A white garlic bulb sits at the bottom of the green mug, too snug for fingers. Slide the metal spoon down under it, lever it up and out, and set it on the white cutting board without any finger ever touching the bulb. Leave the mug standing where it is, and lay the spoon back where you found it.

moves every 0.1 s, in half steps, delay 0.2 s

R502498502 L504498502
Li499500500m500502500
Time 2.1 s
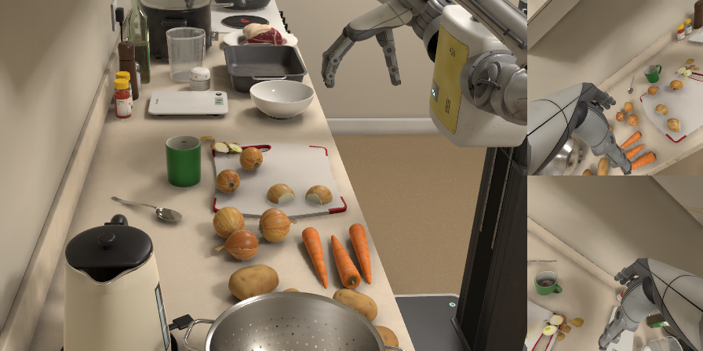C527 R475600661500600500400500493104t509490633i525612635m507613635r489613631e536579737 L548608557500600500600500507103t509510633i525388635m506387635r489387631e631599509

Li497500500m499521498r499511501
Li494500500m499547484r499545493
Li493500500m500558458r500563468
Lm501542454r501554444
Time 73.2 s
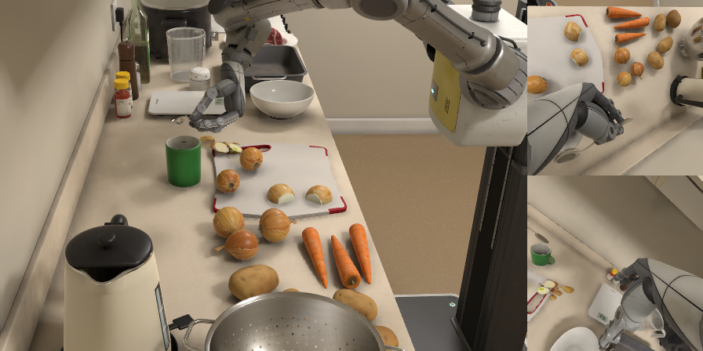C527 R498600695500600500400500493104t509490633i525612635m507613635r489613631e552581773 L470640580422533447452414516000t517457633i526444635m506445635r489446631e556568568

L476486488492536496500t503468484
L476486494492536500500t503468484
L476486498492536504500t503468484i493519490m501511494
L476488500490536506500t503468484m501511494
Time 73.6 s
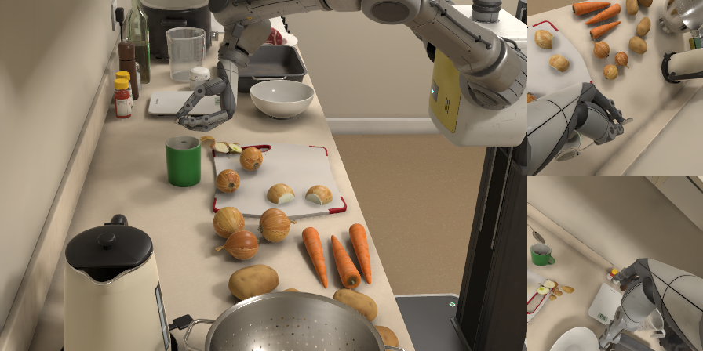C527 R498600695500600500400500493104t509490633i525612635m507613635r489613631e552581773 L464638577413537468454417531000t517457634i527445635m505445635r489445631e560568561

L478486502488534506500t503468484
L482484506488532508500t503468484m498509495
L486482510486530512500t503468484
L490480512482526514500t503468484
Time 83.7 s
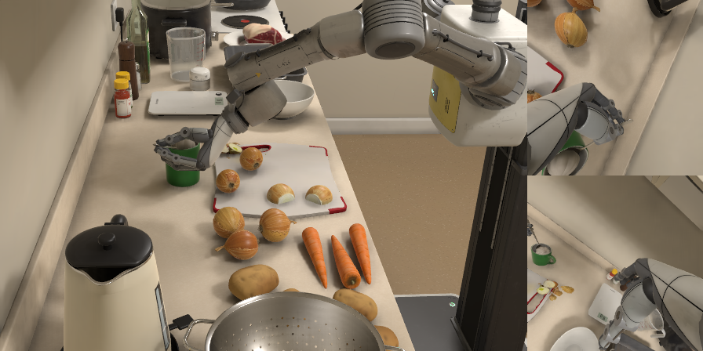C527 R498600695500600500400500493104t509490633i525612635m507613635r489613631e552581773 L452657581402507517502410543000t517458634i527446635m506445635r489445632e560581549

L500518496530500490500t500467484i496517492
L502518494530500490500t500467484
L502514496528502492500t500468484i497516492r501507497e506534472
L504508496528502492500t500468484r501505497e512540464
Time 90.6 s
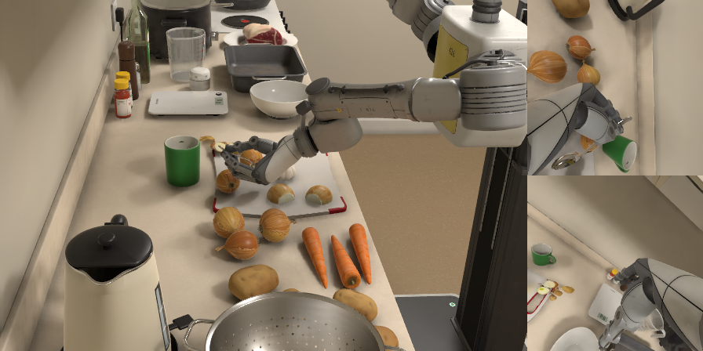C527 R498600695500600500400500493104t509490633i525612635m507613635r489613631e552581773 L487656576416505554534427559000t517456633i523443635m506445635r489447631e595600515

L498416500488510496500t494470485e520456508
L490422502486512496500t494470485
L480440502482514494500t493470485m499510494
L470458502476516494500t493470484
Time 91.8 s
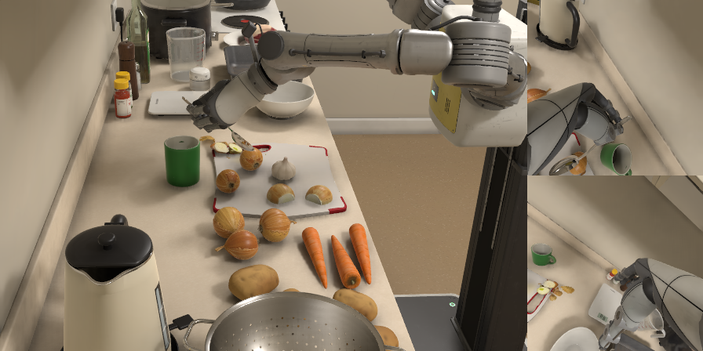C527 R498600695500600500400500493104t509490633i525612635m507613635r489613631e552581773 L469633578440545566548453575000t517457633i523443635m505446634r489448630e588585523

L426522505476520486500t492469484m500510494
L420534503480520484500t492470485m501512493r500502499
L418542505484518484500t492470485m499509495
L420548505488518484500t492470485
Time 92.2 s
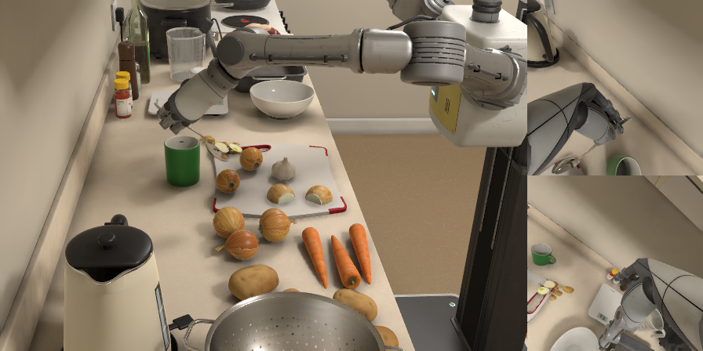C527 R498600695500600500400500493104t509490633i525612635m507613635r489613631e552581773 L454637578457563564555462574000t517457633i523443635m506446635r489448631e573588531

L424554503492516486500t492469484m498507496
L440562501496512488500t492470485m500510494
L458566501496508492500t492470485m500510494
L476562500498504496500t492470485m498509495
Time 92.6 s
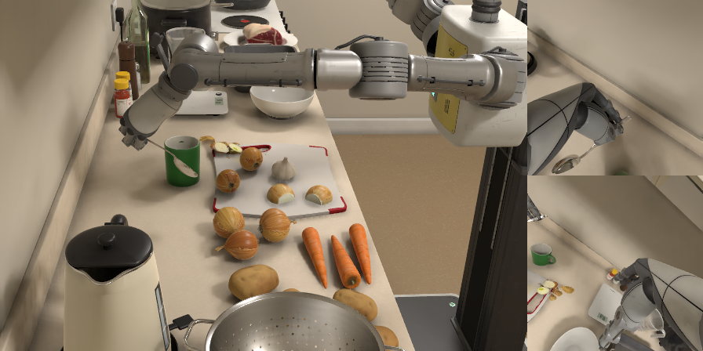C527 R498600695500600500400500493104t509490633i525612635m507613635r489613631e552581773 L437649579474572564560459569000t517457633i523443635m507445635r489448631e554600545

L490556500t492470485m497507496
L500542500t492470485m498508495
L504526500t492470485m499510494
L504510500498500500500t491470485
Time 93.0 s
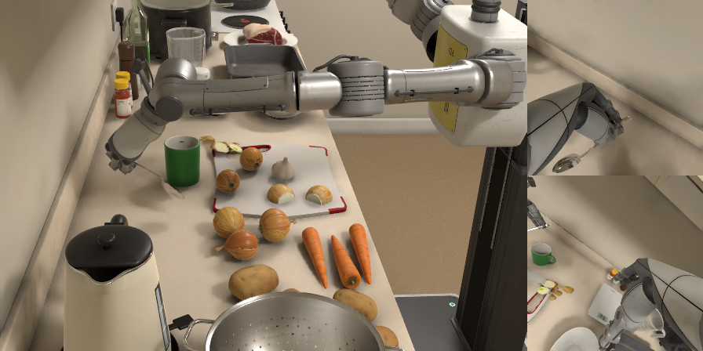C527 R498600695500600500400500493104t509490633i525612635m507613635r489613631e553581773 L432662579479573565561458567000t517457633i523443635m506445635r489448631e546611553

L504502500t491470485
Lt491470485m500511494
Lt491470485
Lt491470485m499510495
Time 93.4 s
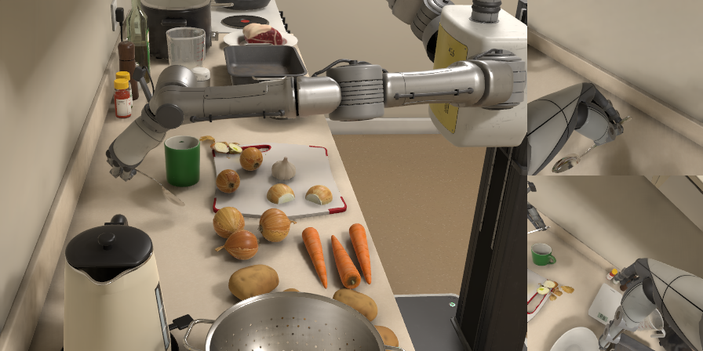C527 R498600695500600500400500493104t509490633i525612635m507613635r489613631e553581773 L432665579479574564561458568000t517457633i523443635m506445635r489448631e546613553

Lt492470485m497507497
Lt492470485m497507496
L504496498t491470485m498509495
Lt491470485m499510494
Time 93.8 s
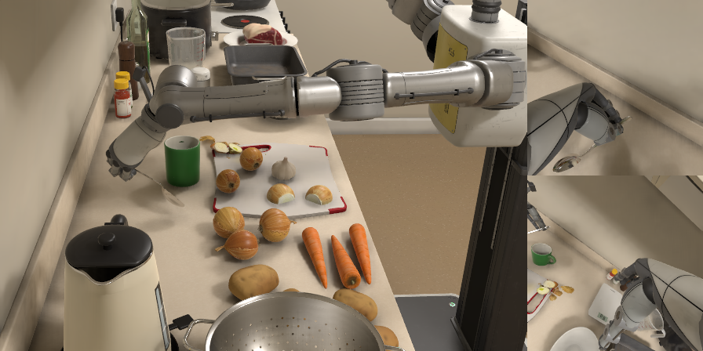C527 R498600695500600500400500493104t509490633i525612635m507613635r489613631e553581773 L432665579479574564561459568000t517457633i523443635m507445635r489447631e546613552

Lt491470485m499511494
Lt491470485
Lt491470485m499510494
L504500502t491476489i500513495m500508495r500502499
L504504502t492482493i500510497m500506497r500501500
L504512500t493486495i500507497m499504498
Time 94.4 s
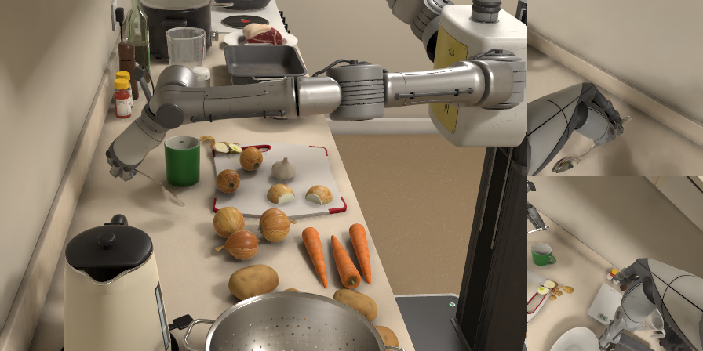C527 R498600695500600500400500493104t509490633i525612635m507613635r489613631e552581773 L432665578479574564561459568000t517457633i523443635m506445635r489448631e546613552

L504520500t494488496i499505498r500501500
L502524502500502500500t495489496m499504498r500502499
L502526502498502500500t496491497i500504498
L504528502498502500500t496492498i499504499
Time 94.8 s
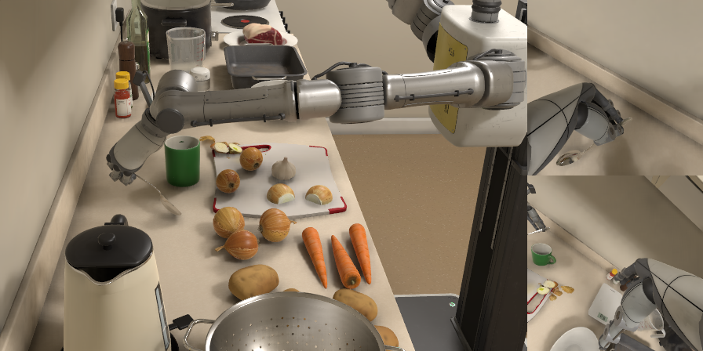C527 R498600695500600500400500493104t509490633i525612635m507613635r489613631e552581773 L432668578479574564561459568000t517458634i525443635m507445635r489446632e546614552

L504530502t496493498m499503499r500501500
L502530502498502500500t497493498r500499500
L502530502t497493498i499505498m500502499r500501500
L504528502t497493498
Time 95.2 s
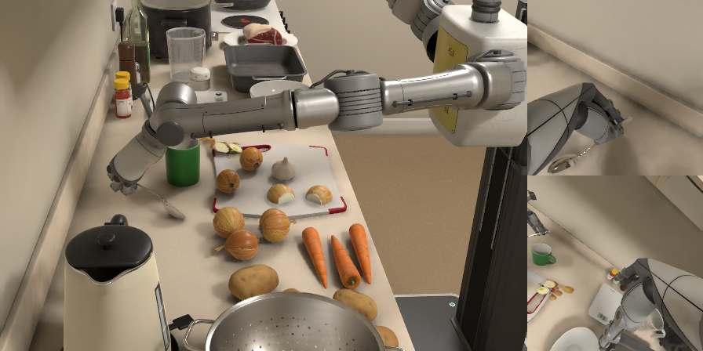C527 R498600695500600500400500493104t509490633i525612635m507613635r489613631e552581773 L432674579480574564562459567000t517458634i525442636m507445635r489448631e546618553

L504524502t497493498r500501500
L504520502500502500500t497493498m500501500
L504516500t497493498
L504510500t497493498
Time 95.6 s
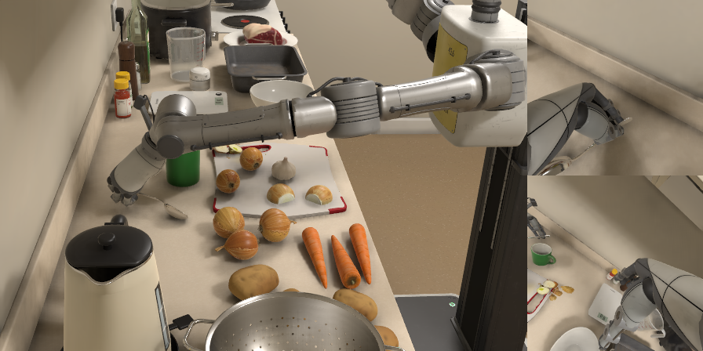C527 R498600695500600500400500493104t509490633i525612635m507613635r489613631e552581773 L432681579481575563562459567000t517459634i525441636m507446635r489448631e545622553

L504504500t497493498
L504502502t498496499i500503499m499500500
L504498502t500499500i500501500m500500499
L502494502t500501500i500499500m500499500
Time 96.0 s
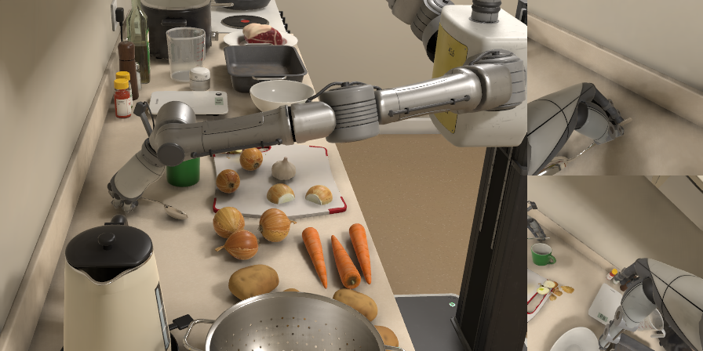C527 R498600695500600500400500493104t509490633i525612635m507613635r489613631e552581773 L432684579482575564562459567000t517459634i525441636m507446635r489448631e545624554

L502492500r500499500
L504492500t500501499i500499499m500498500r500498500
L504492500i500499500r500497500
Lt499505500i500495500m500495500r500495500
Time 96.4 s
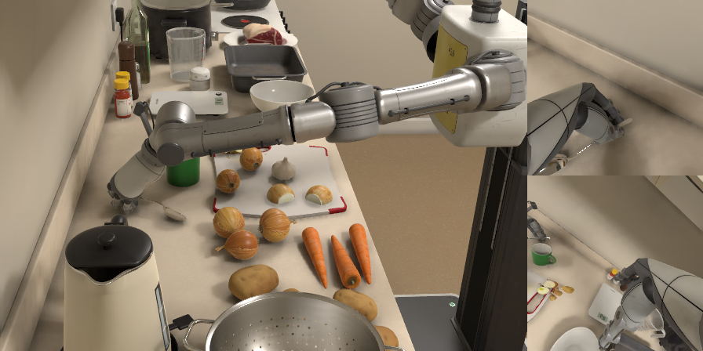C527 R498600695500600500400500493104t509490633i525612635m507613635r489613631e552581773 L432683579481575563562459567002t517460635i525440636m507445635r489448631e545624554

L504496502t499508500i500491499m500489500r500492500
Lt498510500i499490499m500487500r500487500
Lt498510500i499490500m500487501r500484500
Lt499505500i500494500r500487501
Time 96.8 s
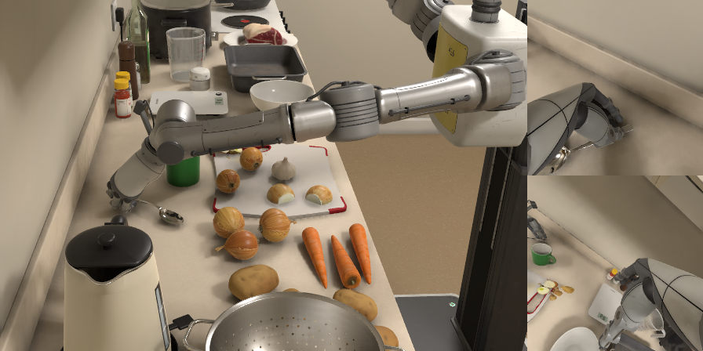C527 R498600695500600500400500493104t509490633i525612635m507613635r489613631e552581773 L432683579481575564563459566011t516465634i525435636m507439635r489443631e545623554

Lt500499500i500501500m500498500r500493501
L504496500t500501500i500499500m500498500r500492501
L502494500t499505500i500495500m500495500r500490501
L502488500498500502500m500494500r500488501
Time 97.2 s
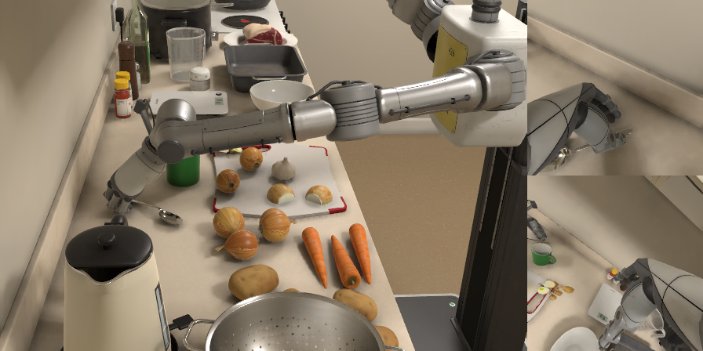C527 R499600695500600500400500493104t509490633i525612635m507613635r489613631e552581773 L432682579481575563563459567029t515473634i525427635m507427636r489430630e545623554

L504480500t500501500i500499500m500499500r500493501
L510468502t500501500i500499500m500498500r500495500
L514456504t499504500i500496500m500496500r500498500
L520442506t499508500i500491500m500491500r500495500e504460494
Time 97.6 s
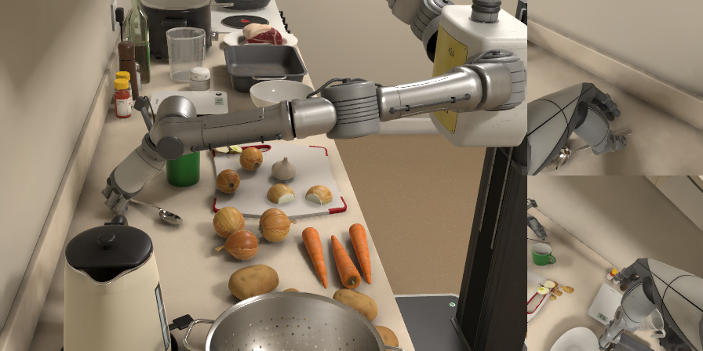C527 R498600695500600500400500493104t509490633i525612635m507613635r489613631e552581773 L432680579481575563563460567038t514477634i525422635m507422635r489419632e545621553

L524432510t498510500i500489500m500490500r500493500
L528424510t498511500i500489500m500489500r500491500
L528424508t498511500i500489500m500489500r500490500
L526430508t498511500i500489500m500489500r500489500
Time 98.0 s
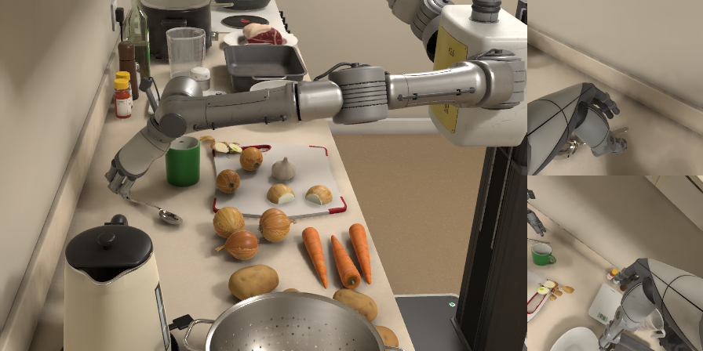C527 R498600695500600500400500493104t509490633i525612635m507613635r489613631e552581773 L435669580480575563563460567051t513483634i525415635m507415636r489414632e548612550

L522440508t498511500i500489500m500489500r500489500
L518458506t498511499i500489500m500489500r500489500
L512474504t498511499i500489500m500489500r500489500
L506486502t498510499i500492500m500490500r500490500
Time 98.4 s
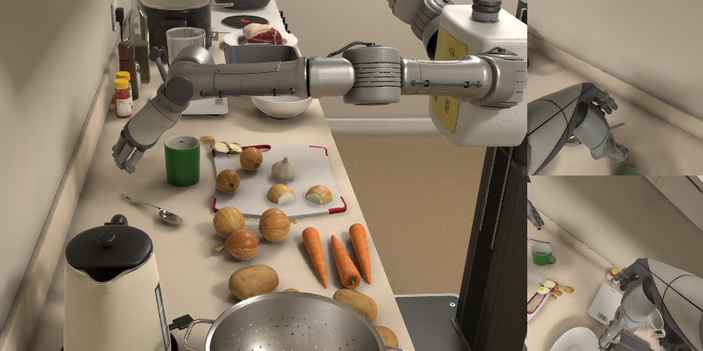C527 R498600695500600500400500493104t509490633i525612635m507613635r489613631e552581773 L440655582480575563563461567079t511497634i525401636m507401636r489400632e552602547

L504494502i500495499
hold
hold
hold
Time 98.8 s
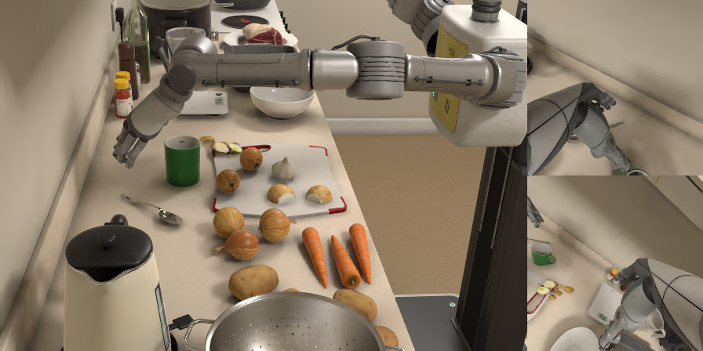C527 R498600695500600500400500493104t509490633i525612635m507613635r489613631e552581773 L441651582481575563563460567103t509509633i525389635m507389636r489388632e553600546

hold
hold
hold
hold
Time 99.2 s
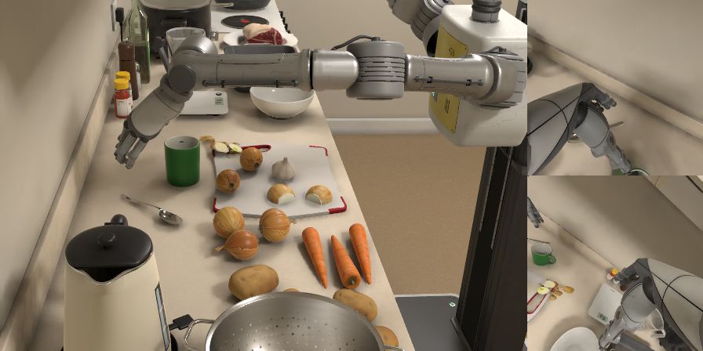C527 R498600695500600500400500493104t509490633i525612635m507613635r489613631e552581773 L441651582481575563563460567103t509510633i525392636m507388636r489387632e553600546

hold
hold
hold
hold
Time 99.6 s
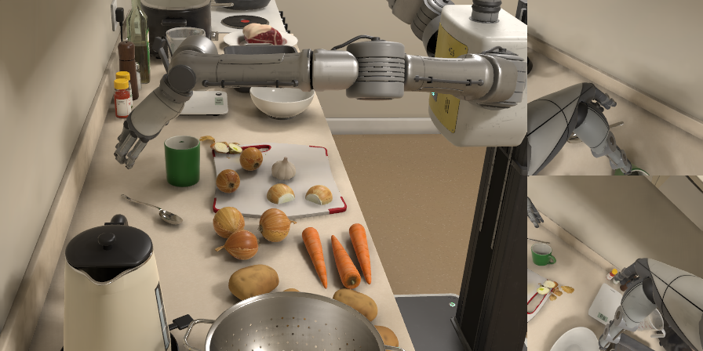C527 R498600695500600500400500493104t509490633i525612635m507613635r489613631e552581773 L441651582481575563563460567103t509510633i525392636m507388636r489387632e553600546

done
